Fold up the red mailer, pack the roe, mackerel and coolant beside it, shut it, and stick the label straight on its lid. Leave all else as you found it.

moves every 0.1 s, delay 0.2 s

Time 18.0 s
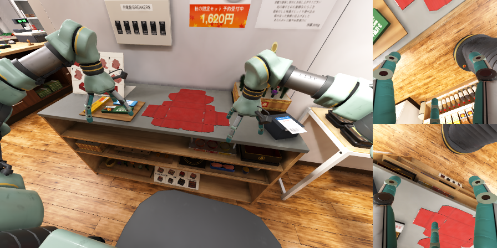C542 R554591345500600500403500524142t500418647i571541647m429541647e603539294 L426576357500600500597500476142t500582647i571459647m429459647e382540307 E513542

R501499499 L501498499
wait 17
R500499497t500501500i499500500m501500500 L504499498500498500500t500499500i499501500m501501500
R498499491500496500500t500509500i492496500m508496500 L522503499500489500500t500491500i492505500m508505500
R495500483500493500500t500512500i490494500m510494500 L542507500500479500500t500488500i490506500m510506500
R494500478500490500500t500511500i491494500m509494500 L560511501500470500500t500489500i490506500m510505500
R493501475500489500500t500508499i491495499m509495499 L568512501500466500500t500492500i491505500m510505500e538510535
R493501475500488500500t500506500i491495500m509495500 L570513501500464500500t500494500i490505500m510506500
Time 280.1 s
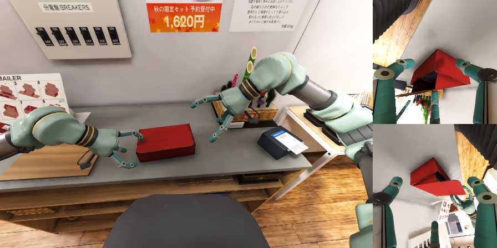C542 R521575339439579508433454441142t500421647i570540647m430540647e612557302 L449601325548583529414538533092t500555647i547473647m454474647e362564270 E500542

R472497505487493473500 Lm505503500
R464501505486493472500 Lm505502500
R458503505486493472500 Lm504502499
R455505505486492472500
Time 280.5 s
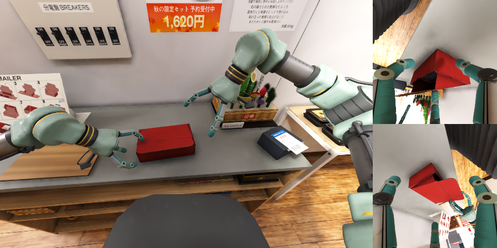C542 R516572340459591494427463442142t500418646i571541646m429541646e600544310 L449601325548583529414538533092t500555647i547473647m454474647e362564270 E500542

R453506505487492472500
R454509504489493475500
R455513502491495479500 Lm503502500
R457524500494497486500
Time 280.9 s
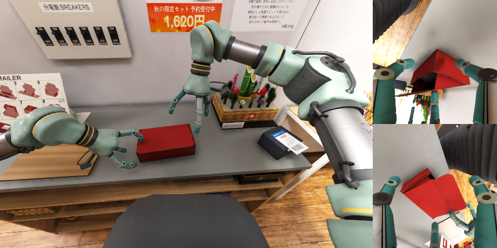C542 R501575342492596475423478440142t500418646i571541646m429541646e565528319 L449602324548583529414538533092t500555647i547473647m455473646e362564270 E500542

R458537499497498492500 Lm502502500
R467542499
R480540499
R492531500
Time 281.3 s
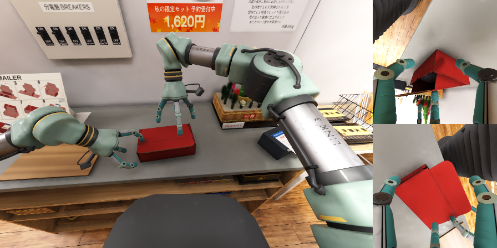C542 R488584342505595469423484438142t500418646i571541646m429541646e543531320 L449602324548583529414538533092t500555647i547473647m454474646e363564270 E500542

R499524499 L501498499m501501501
R501521496505500501500 L488489499
R502520493511500502500 L471478499500501500500
R502520491517500503500 L460471511499505502500m501501500
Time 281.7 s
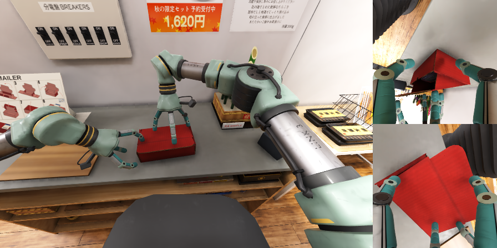C542 R486594342506595470423485438142t500418646i571541646m429541646e542537321 L448601324548583529414538533092t500555647i547473647m454474647e362563269 E500542

R502518490521500504500 L460472527498512504500m499499500
R502514492518500504500 L465477550497517505500m498499500e513489532
Rt500500501i499500501m500500501 L469483569496521506500
Ri499500501m500500501 L474487577497522507500
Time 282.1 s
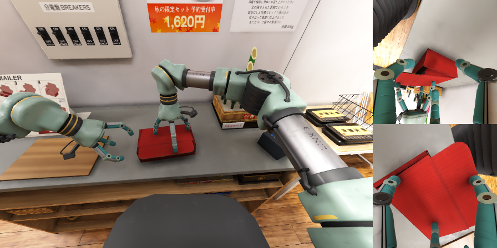C542 R486600341502599489423495436142t500418646i572541646m429541646e551541323 L436593331548585523416536540092t500555647i547473647m454474647e361559268 E500542

L479491575498524507500
Ri498500500 L494496566501528506500
L511501558504534505500
L533509553507539504500
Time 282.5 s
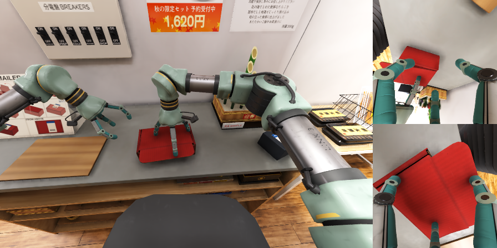C542 R486600340501600493423496436142t500418647i572541647m429541647e553541322 L429590354547588508427533559092t500555647i547473647m453473647e372555287 E500542

R501500499500500500500t500501500 L552515550509542504500
Ri499499501 L566521546510543503500
L574524540510542503500
Rm500500499 L575529530508536502500
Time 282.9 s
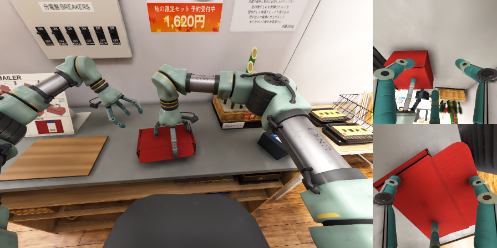C542 R486601340501600493423497436142t500418647i571541646m429541647e553541322 L441594370545589495458526587092t500555647i547473647m453473647e392551307 E500542

L573533519506526502500
Rt500500499m499499499 L566538505504515501500
L559542493503507501500
L543535488
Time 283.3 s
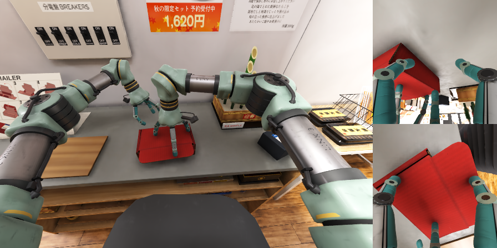C542 R486601340501600493423496436142t500418647i571541647m429541646e552541322 L461603377540591487487519597092t500555647i547473647m453473647e411552317 E500542

L527522490
hold
Rt500500501
hold
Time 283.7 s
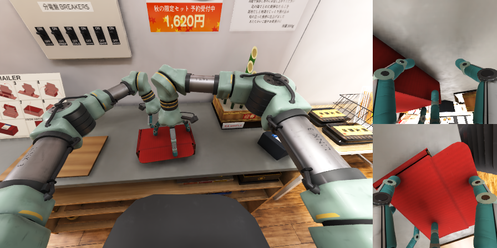C542 R486601340501600493423496436142t500418646i571541647m429541646e552541322 L474613375539591487491518598092t500555647i547473647m453473647e418559319 E500542

Rm500500501
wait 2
Rt500501500m501500500 L500499499
Ri500499500
hold
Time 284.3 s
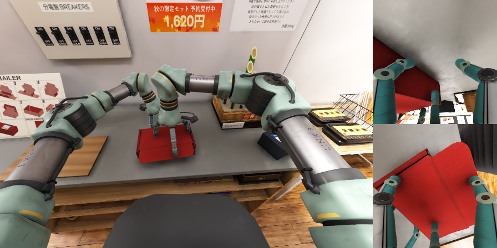C542 R486601340501600493423497436142t500418647i571541647m429541647e552541322 L474613375540591488491517598092t500555647i547473647m453473647e418560319 E500542

hold
R502502497504500501500 L502499494
R502504496509500502500e510508501 L503499490
R503507494515500502500e514510501 L503499489
R503508493520500503500i499499500
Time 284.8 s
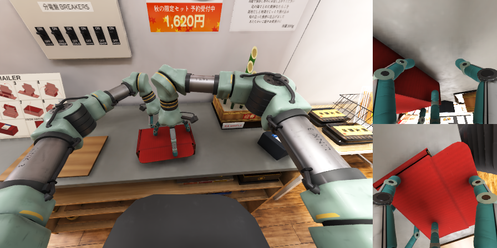C542 R486601340501600494423497436142t500418646i571541647m429541646e552541322 L474614375540591488491518598092t500555647i547473647m453473647e418560319 E500542

R502508495523500504500 L502498495
R501508498525500505500
R500510503524500505500
R499511507523500504500
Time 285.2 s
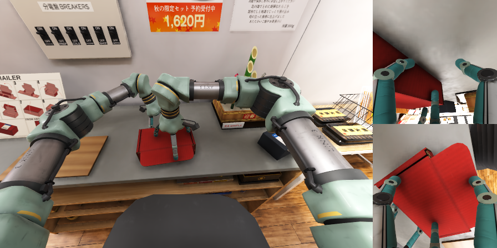C542 R487603339499599512423506437142t500418646i571541646m429541646e557543322 L475614373539591488491517598092t500555647i547473647m453473647e416561318 E500542

R499510511520500504500i498498502
R499508511517500503500
R501504503509500502500i496497503
R503502493502500500500i492495504
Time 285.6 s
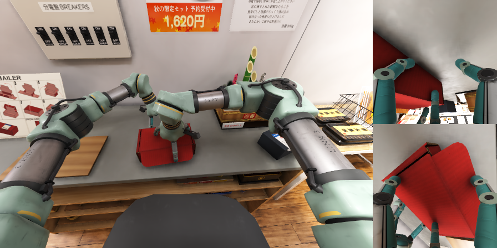C542 R486605342494593536422518440142t500418646i575543644m429541646e559545323 L475613373539591488491517598092t500555647i547474647m453473647e416561319 E500542

R504500485495500499500i488494506
R505499480493500498500i488494506
R505497478498500500500i491495504 Li500498500
R505496478504500501500i494497503
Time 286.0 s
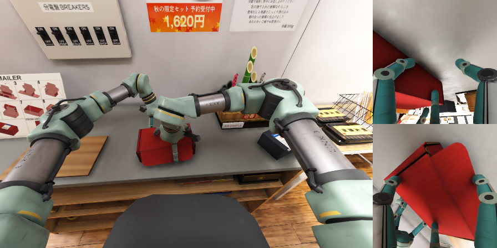C542 R486605341494593537422519440142t500418646i574542645m429541646e560545323 L475613373539591488491517598092t500555647i547474647m453473647e416561319 E500542

R504493484504500501500 Li500499500
R502490491500500500500t500499500i499500500
R501490498i499500500
Ri501500499 Li500499499
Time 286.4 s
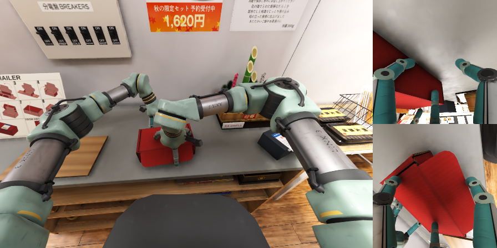C542 R487604334493593536422518440142t500419647i567539649m429541646e560543322 L475613372539591488491517598092t500555647i547474647m453473647e416561319 E500542

R500496500499500499500i501501499
Ri501501499 Li501498499
Ri501501499
Ri502501499
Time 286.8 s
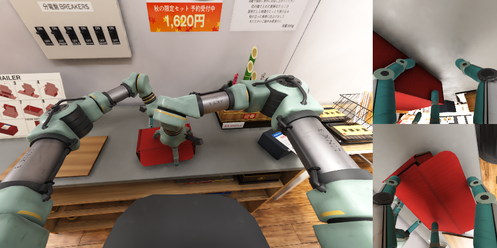C542 R487602334494594534422517439142t500418647i568539648m429541646e560542322 L475613372540591488491518598092t500555647i547474646m453473647e416561318 E500542

R501499498
Ri502501500
R500499501501500501500 L500499498i501498500
R499498505503500501500 L498499499
R498496509
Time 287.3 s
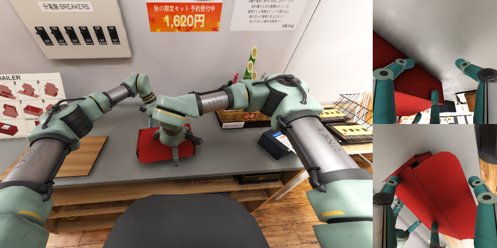C542 R487602334494594534423518439142t500417646i570541647m429541646e560542322 L475613372540591488491517598092t500555647i547473646m453473647e416561318 E500542

R498495511503500500500
R497493513501500500500
R497493515499500500500
R496493518496500500500i496498501 Li500497501
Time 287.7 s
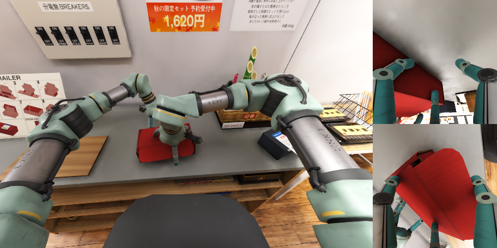C542 R487601336494593537423519440142t500418647i574542646m429541646e560541322 L474614373539591488491517598093t500555647i548473646m453474647e416561318 E500542

R496493520492500499500i494498502 Lm500498500
R496493522488500498500i492497503
R496494523486500497500t500501500i489496505 Lm500496499
R497496519488500498500i487495506
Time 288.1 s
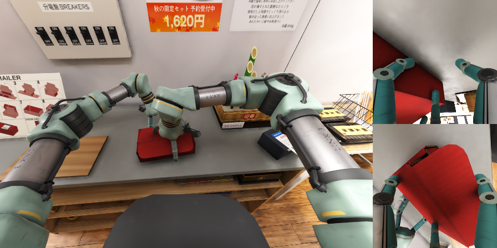C542 R486600341495595532423516438142t500417646i578544643m429541646e558541322 L474613373539591488490517598092t500555647i548474647m453476647e416560319 E500542

Rt500503501i485493507
Ri483492508 Li499495499m499492499
Ri483492508m503499502 Lm499492500
Rt500505502i484493507m504499502 Li499495499m499492500
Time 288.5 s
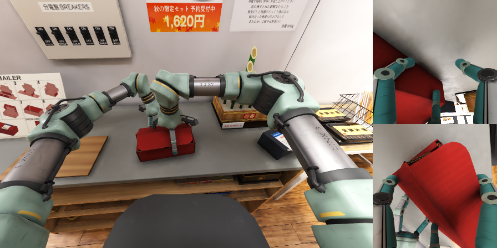C542 R485598346497598521423511437142t500415645i576544643m427541645e556540322 L474613373539591488490518598092t500555647i548474647m453477646e416560319 E500542

Rt500506503i486494506m505499502 Lm499491500
hold
Rt500507503m506499502 Lm499491500
Rt500508503i490496504m506499503 Li499495500
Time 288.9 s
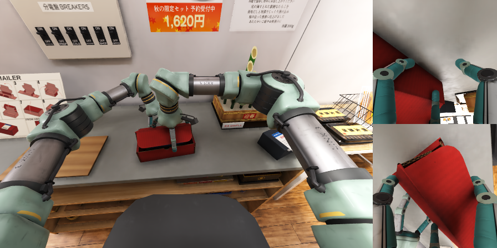C542 R485598346497598521423511437142t500415645i569540647m426541646e556540322 L474614373539591488490517598092t500555647i547473647m453475646e416560319 E500542

Ri491497503m507499503 Lm499491500
Rt500508503i492497503
Rt500509502i496498502m508497502
R500503503497500500500t500514501i501500500m513493501
